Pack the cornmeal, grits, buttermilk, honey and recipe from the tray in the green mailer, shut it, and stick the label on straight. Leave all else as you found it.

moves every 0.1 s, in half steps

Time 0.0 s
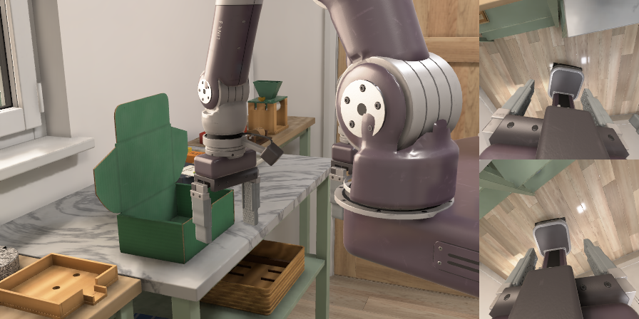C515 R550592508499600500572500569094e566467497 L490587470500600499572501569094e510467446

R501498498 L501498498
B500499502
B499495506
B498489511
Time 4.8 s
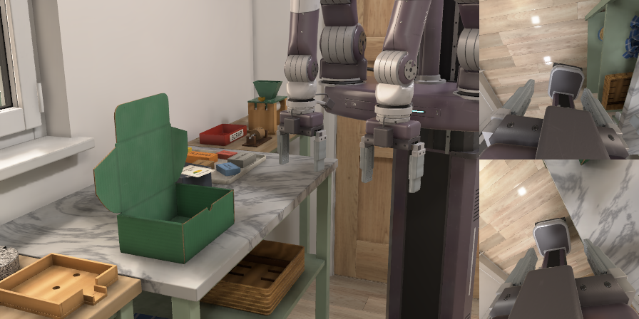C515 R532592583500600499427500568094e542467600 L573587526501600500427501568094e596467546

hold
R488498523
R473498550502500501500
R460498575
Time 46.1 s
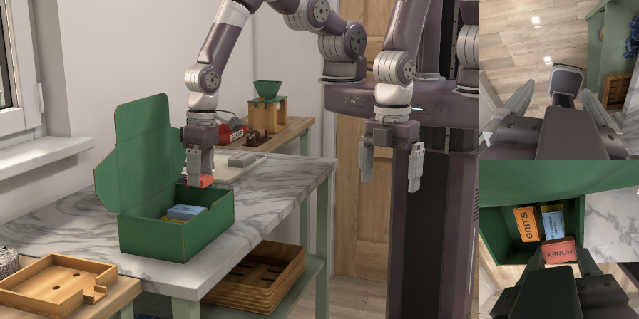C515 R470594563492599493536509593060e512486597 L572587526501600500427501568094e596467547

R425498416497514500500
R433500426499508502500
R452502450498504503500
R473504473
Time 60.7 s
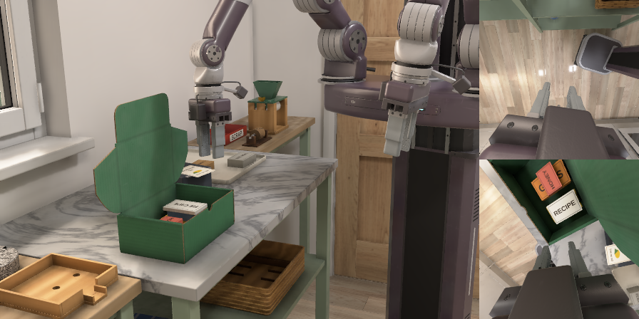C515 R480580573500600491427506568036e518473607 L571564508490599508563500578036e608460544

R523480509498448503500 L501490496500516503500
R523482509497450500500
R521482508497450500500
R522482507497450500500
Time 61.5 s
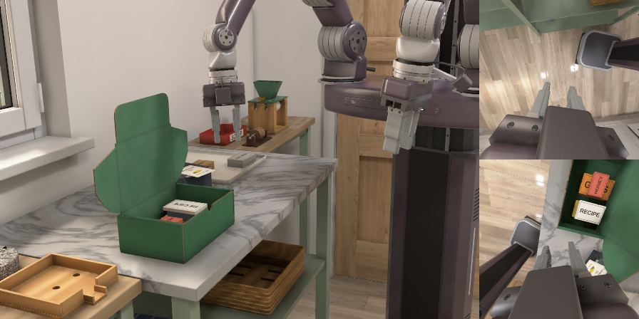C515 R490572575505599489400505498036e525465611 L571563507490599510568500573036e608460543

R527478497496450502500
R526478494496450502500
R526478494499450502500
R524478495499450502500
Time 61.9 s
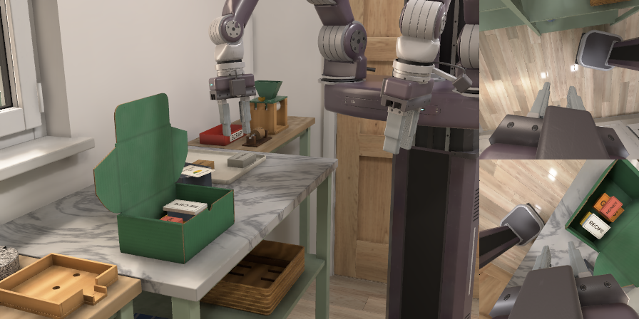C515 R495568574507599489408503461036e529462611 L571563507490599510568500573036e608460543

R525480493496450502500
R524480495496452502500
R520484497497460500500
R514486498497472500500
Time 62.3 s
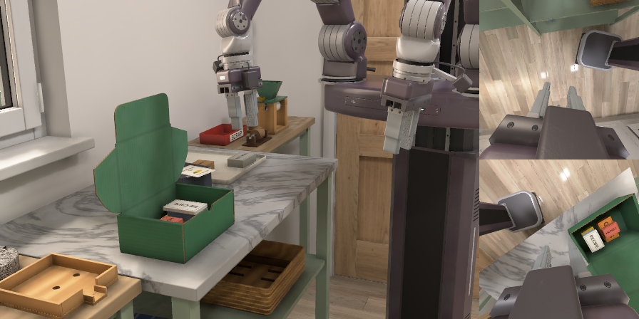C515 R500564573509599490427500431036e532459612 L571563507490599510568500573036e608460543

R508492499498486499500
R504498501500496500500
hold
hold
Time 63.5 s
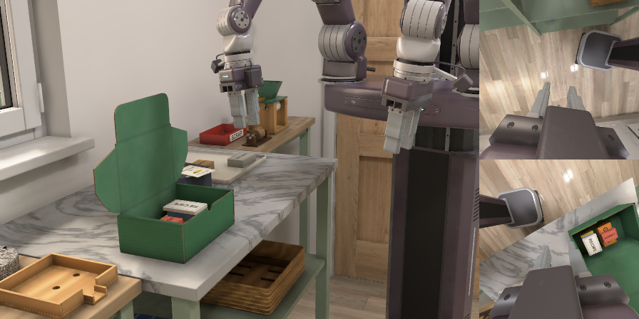C515 R500564573510599490432500427036e533459612 L571563507490599510568500573036e608460543

B501501498
B503505493
R502498501 L502498501 B506510485
B509515477
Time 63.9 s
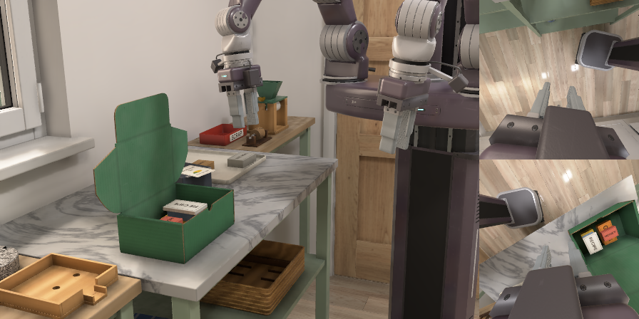C515 R500564574510599490430500429036e533459611 L568563506490599510571500571036e607460541

B513520468
B516525461
B518530454
B521534447
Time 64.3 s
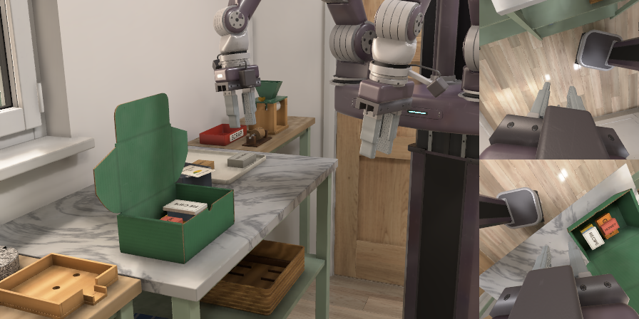C515 R498564575508599489421500438036e535459608 L557563499491599511579500561036e601460530

B525537441
B527540437
B530544430
B531546427
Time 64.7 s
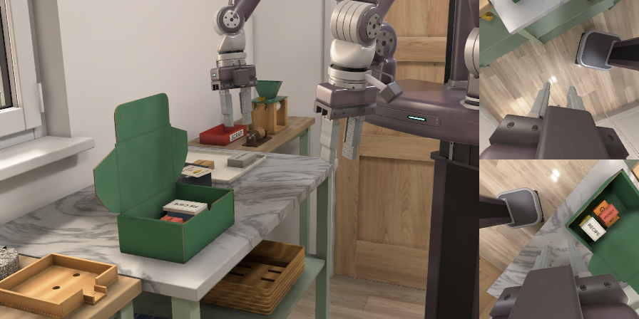C515 R495563577506599487411500455036e538459603 L538563491494599512590500545036e588460513

B533548423
B534549421
B535550419
B535551418
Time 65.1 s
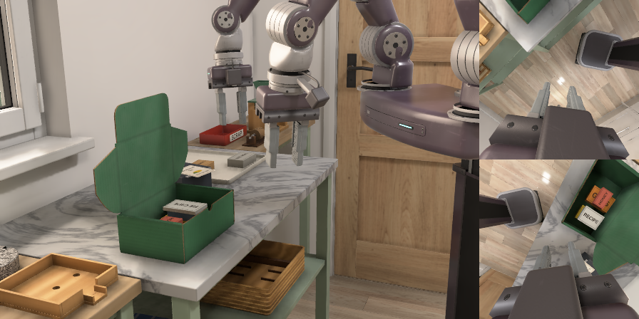C515 R492563580503599486402500478036e540459595 L513563487497599514598500522036e567460497

B536552416
B535551418
B535551419
B534549421
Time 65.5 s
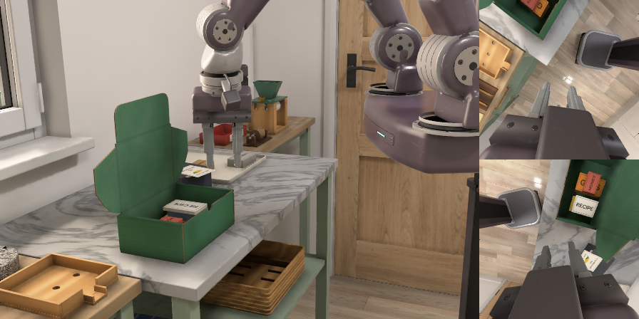C515 R490563584499599486400500503036e540459587 L487563488500599514600500497036e542460485

B533548422
B531545428
B529543431
B527540436
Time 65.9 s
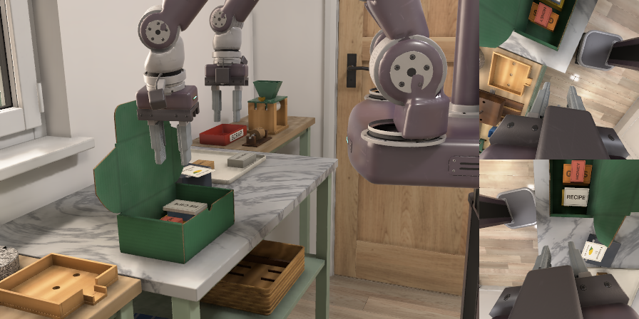C515 R489563588496599487403500524036e539459580 L465563495504599514597500475036e518460480

B524536443
B521533449
B518529455
B515524462
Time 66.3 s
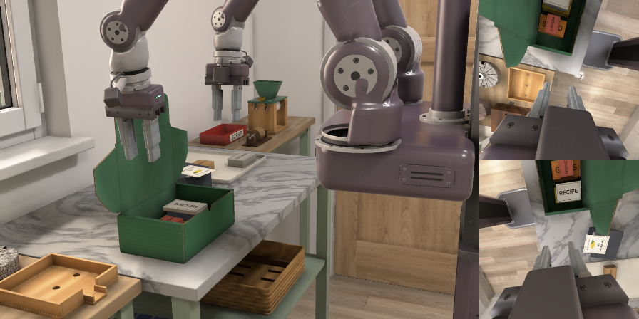C515 R488563591495599488408500539036e537459575 L452563503505599513592500461036e500460480

B512519470
B509514477
B506509486
B502504494
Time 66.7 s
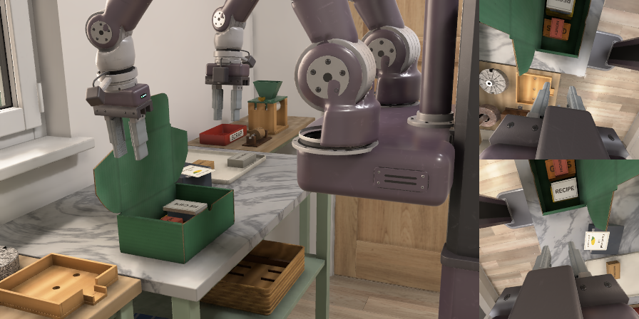C515 R488564593494599488410500544036e536459574 L446563506506599513590500456036e492460481

hold
hold
hold
hold
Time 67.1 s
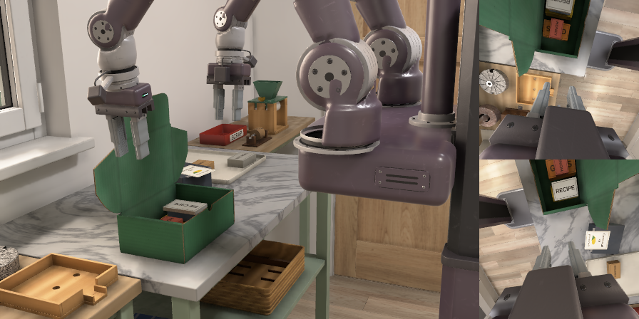C515 R489563593494599488410500544036e536459573 L447563507506599513590500456036e492460481

hold
hold
hold
R478498503 L486500512
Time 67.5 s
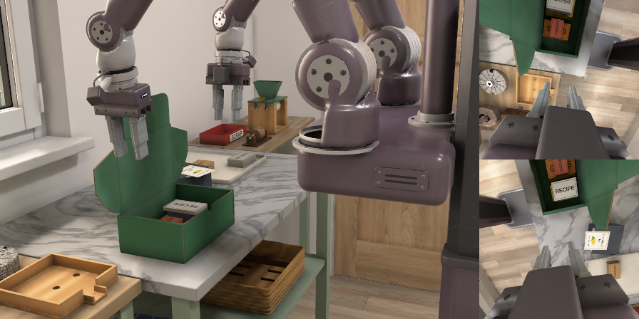C515 R488563593494599488410500544036e536459573 L447563507506599513590500456036e492460481

R447500508 L466502527
R425502515500498500500 L450506538500498500500
R415504515 L443508545
R416502513500498503500 L445506544500498500500
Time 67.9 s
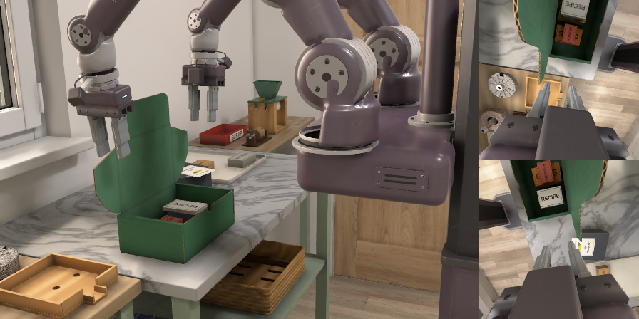C515 R472564596495599487410501543036e527466576 L435565515506599512590499457036e485466486

R423500511 L452504539
R445502507 L467504528502498501500
R469504505500498503500 L482504514
R486502502 L494502505
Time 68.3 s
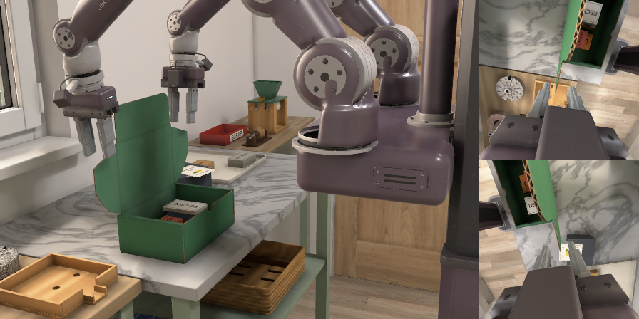C515 R461565598494599488409500542036e519474577 L428566520506599512591499458036e479472489

hold
hold
hold
R503512500 L501512498
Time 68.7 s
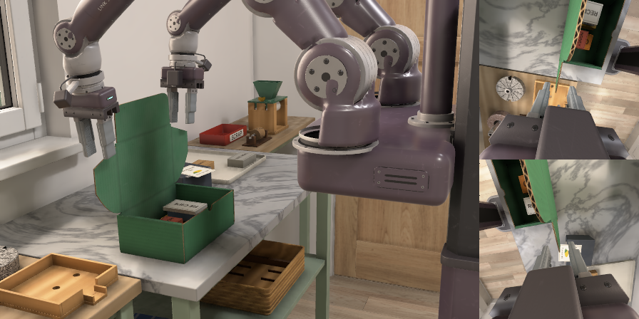C515 R461566598493599488409499542036e519474578 L428567520506599513591500458036e479473490

R504528498 L501528498
R504536498500502500500 L501536498
R502536497 L501536498
R504534498 L501532498
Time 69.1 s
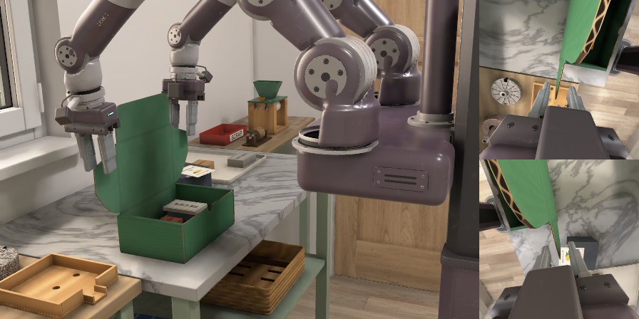C515 R461574597493599488409499543036e517477578 L428575520506599513591500458036e477476490

R504526498501500498473 L503526500500500503473
R503514500 L503516500
R503504500500500500500
hold
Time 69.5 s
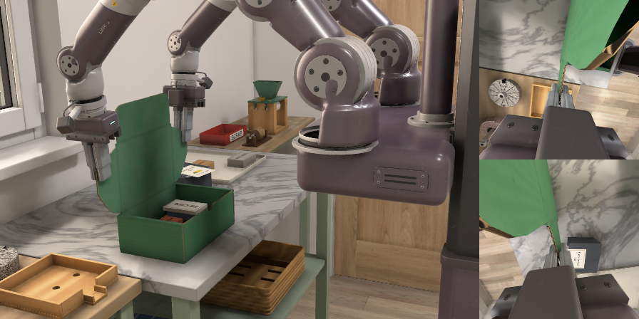C515 R461577597494599488409500543009e516480579 L428578520505599513591501458008e476478491

R504498498500502500500 L504496498500498500500
R506498495500512500500 L508496496500488500500
R511498491500526500500 L514498495500474500500
R518496489500540500500 L522498494500460500500
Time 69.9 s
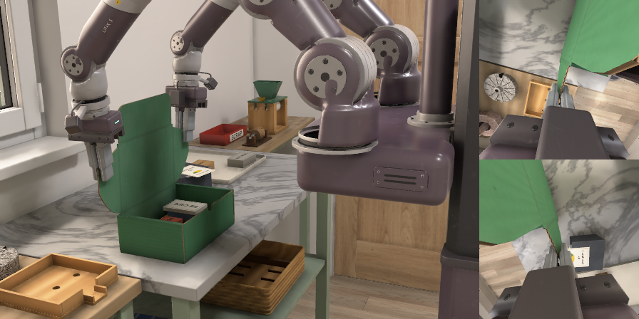C515 R463577596493599489416500554009e517478578 L430577520503599513596501471008e477477491

R521496485500548500500 L526498492501452498500
R521496481500552500497 L528498493501448498500
R520496480500552500500 L528498496500448500500
R518498479500554500500 L529500501498448499500
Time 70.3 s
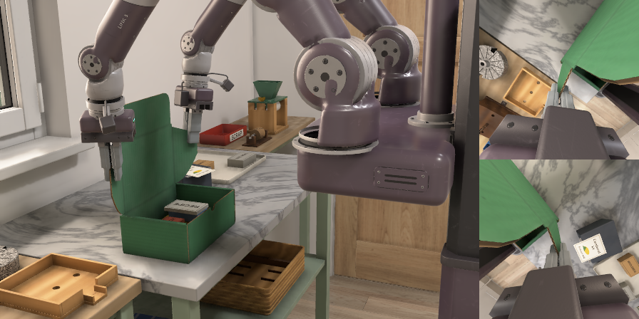C515 R467577593488599492443499582007e520473576 L435577519498599514600501509008e481472490

R513498482500542500500 L522500504500460497500
L513500502501482498500
L504500501
R501498498498500499506 L502500501500500500500
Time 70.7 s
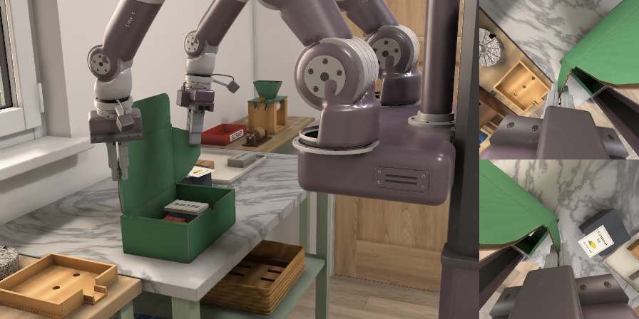C515 R468577591487599494455499589007e521472574 L437577519497599514597500522008e483471490

hold
hold
R503498500500500500500 L503498500500500500500
R501498498500500500506
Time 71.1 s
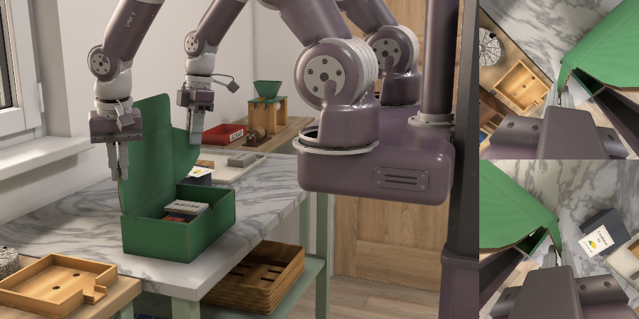C515 R468577591487599494455500589013e521472574 L437577519496599513597500523008e484471490

R501498498500500500496
hold
hold
R508498486500526500500 L514498505500472500500
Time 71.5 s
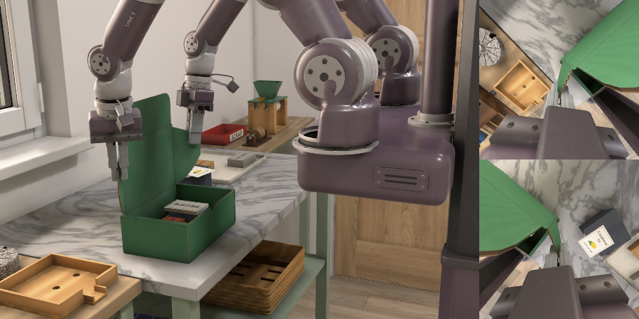C515 R468577591487599494457500590008e521472574 L437577519496599513597500525009e484471490

R512498474500554500505 L527498510501446498505
R512498469500560500500 L531498512501440498500
R508498471500556500500 L527500514500444500500
R503498472498554499500 L523500517500446500500
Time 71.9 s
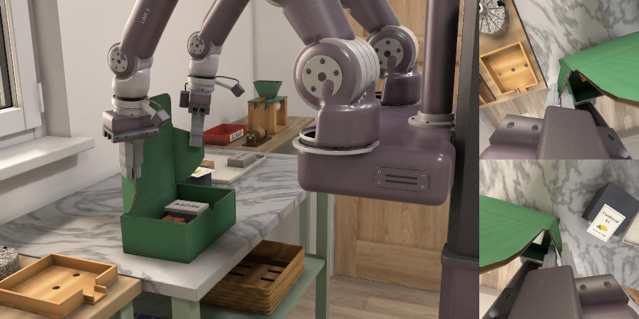C515 R470577585486599500499500600013e522469569 L443577522491599510577501563008e488468492

R499498474498554499500 L521498518501446498500
R496498475500554500500 L517498520501446498500
R496498475500552500500 L516500522501448498500
R493500475500552500500 L515500523501448498500
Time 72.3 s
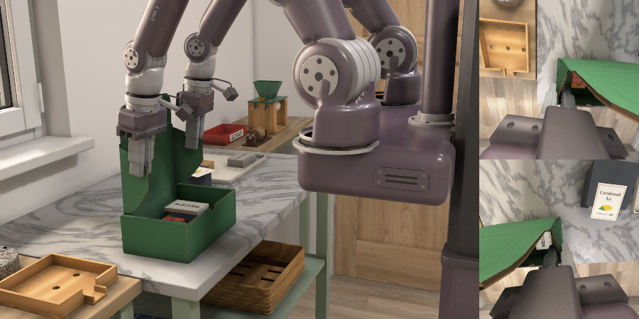C515 R468577580487599505538500593013e521468565 L447577526488599506547500588014e491468496

R492500477500550500500 L512500524500450500500
R491498481500540500500 L509500519500460500500
R495498486500528500500 L506500512503472500500
R498498493500514500500 L504500505502486501500
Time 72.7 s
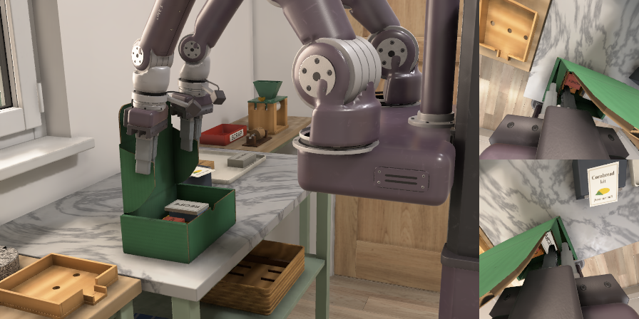C515 R467577576489599508561500579013e520469561 L448577530486599503522500598014e492468499

R500498497500504500525 L503500502500496500525
hold
R501498498
hold
hold
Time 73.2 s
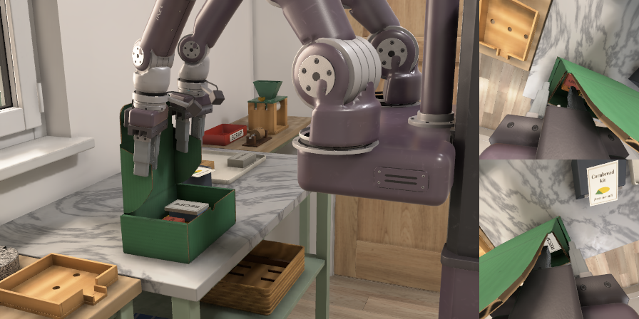C515 R467577576489599508561500579038e520469561 L448578530486599503521500598039e492469500

hold
R511482515 L500498493502510507500
R521466533500502500504 L498500486505524511500
R521450543 L497502480505538516500
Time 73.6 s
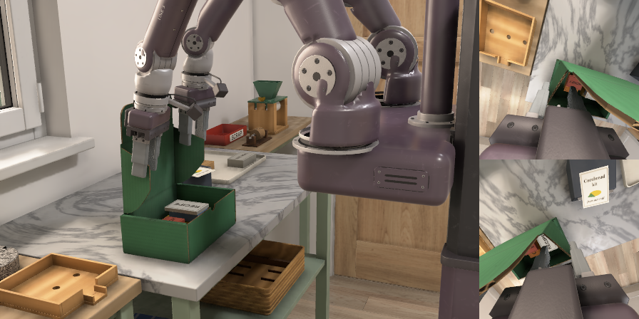C515 R469572581489599508562500579042e522467563 L447578528482598507533499594039e493468498

R513444544497504500500 L494504478507544520500
R504458532492514501500 L493502482510542520500
R497480518488524503500 L491500486510536517500
R495492511485530504500 L489500485508532516500
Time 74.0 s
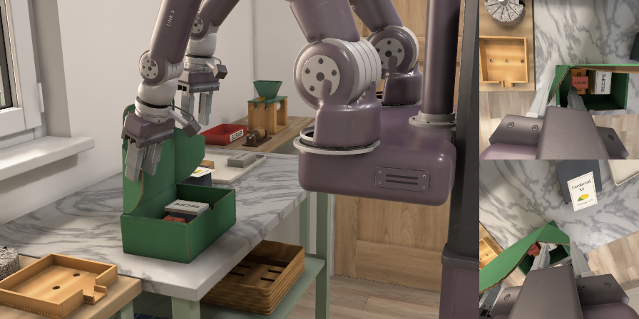C515 R470565587488599503571507570042e527463566 L446578525473594521559499580039e493466493

R495492511482534504500 L486500485509534514500
R496490512479536505500e501500513 L489496487513538517500e544550443
R497490510478540506500e499500514 L493496490515540516497e540554445
R493492512475544507500e501500513 L489498492519544514500e527558453
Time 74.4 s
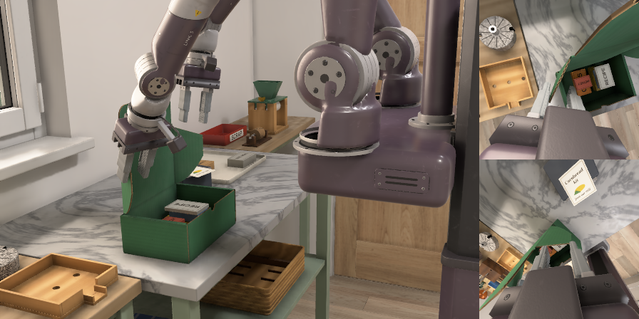C515 R468563589483598491587519545042e527463571 L443578523471587539580499561036e502475481

R488490513472546507500e501502516 L488498493518542513497e510548463
R485490511472548507500e501502516 L488498496515534511500e497530478
R482488507472550507500 L494498498511522508497e491516489
R478486499472548507500 L500498497
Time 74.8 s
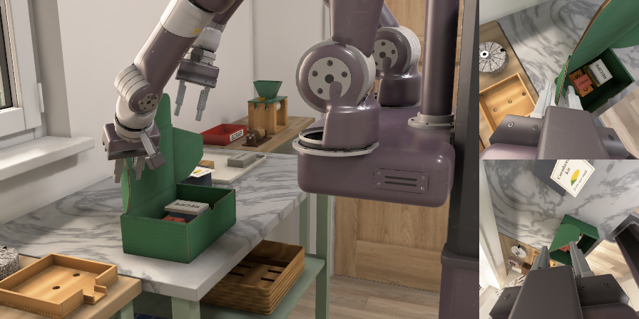C515 R464561592472594479595529506042e528464576 L440578523475581554591500542029e502483476

R473484493472548507500 L502498497502502501497
R469484488472548507500
R471486486475542507500 L503500500500500500497
R477488488481532506500
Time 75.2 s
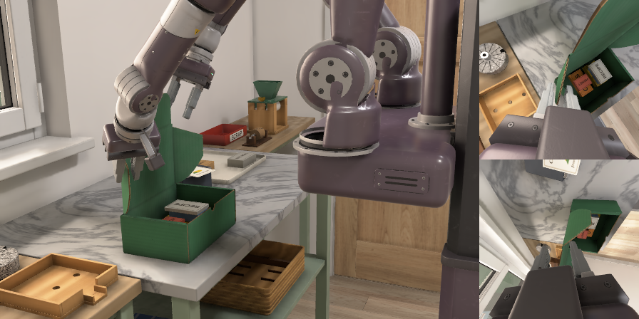C515 R458558589460588473590531468042e528465577 L440578522475580554591500542023e502483475

R486492492489522505500 L503498500500500500497
R495494494
L501498498500500500497
hold
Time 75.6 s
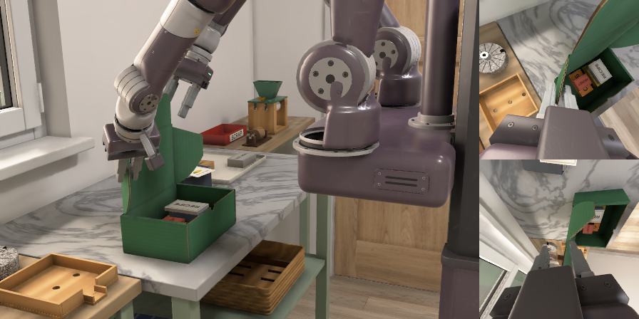C515 R456557588457586473587531462042e528465577 L440578522476581554591500542017e502483475

R501500498 L501498498499500502497
L503498500
L503498500500500500497
hold
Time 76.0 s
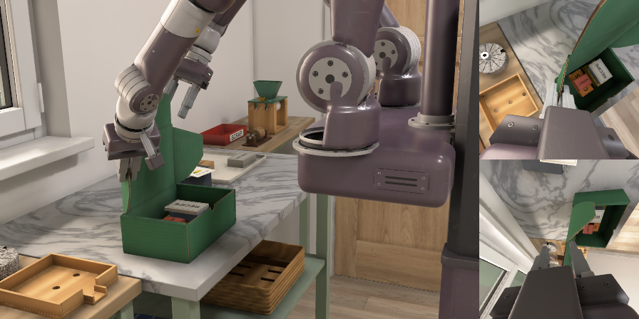C515 R456557588457586473587531462042e528465577 L441577522475581554591500542011e502483475

L501498498500500500497
hold
R501498491 L503500500500500500497
R497498473
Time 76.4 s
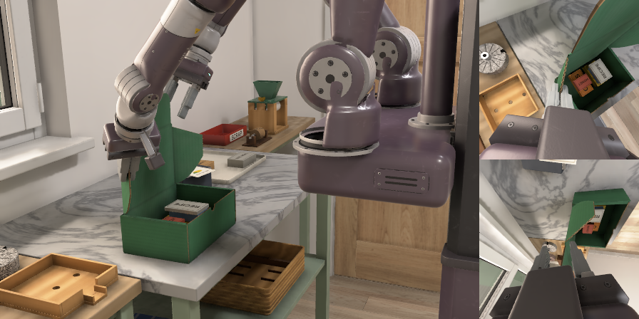C515 R456557587457586473587531462042e528465576 L441577523475581554591500541006e502483475

R498494459
R506490455500500503500 L501500498
R519484457
R530480465502500504500
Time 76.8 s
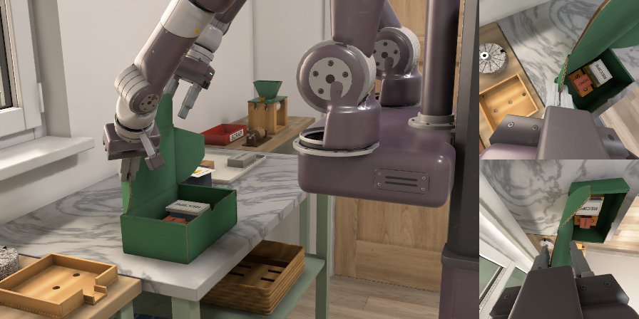C515 R458555578456586473586533462042e530461571 L441577522475581554591500541006e502483475

R534484470503500510500
R536500474505500514500
R537516480507500518500
R532530486509500519500
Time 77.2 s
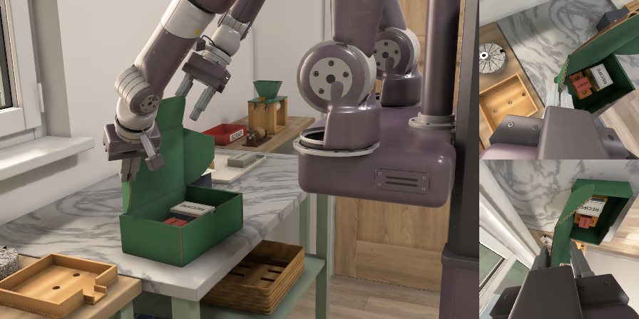C515 R465556573446581477582545463043e537457567 L441578522475580554591500541006e502483475

R527540490509500519500
R521546491508500516500
R516544495507500515500
R508542499507500515500
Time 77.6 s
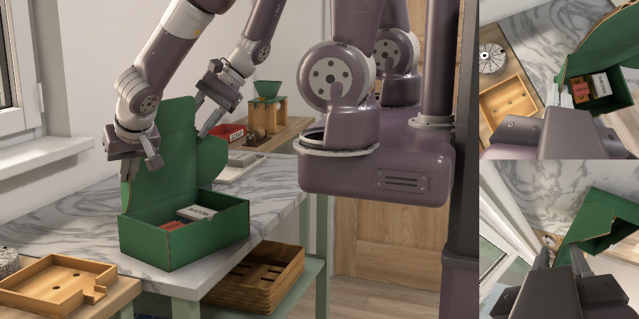C515 R468565572436575482575556466042e538462567 L440578522475580554591500541006e502483475

R502534501506500512500
hold
R501500498500500500500
R502480497498500493500
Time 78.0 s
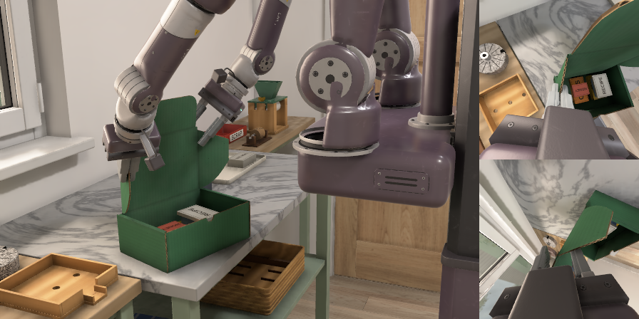C515 R469568572434573483574558466042e537466567 L440578523475581554591500541006e502483475

R500464497495498489500
R496456499495498486500
R492458504493500485500
R488464506494500488500
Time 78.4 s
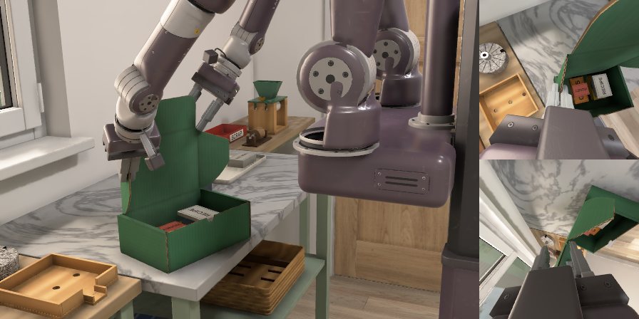C515 R467560572442579479580549465042e538459567 L440578522475581554591500542006e502483476

R491474506495500489500
R496486502
hold
hold
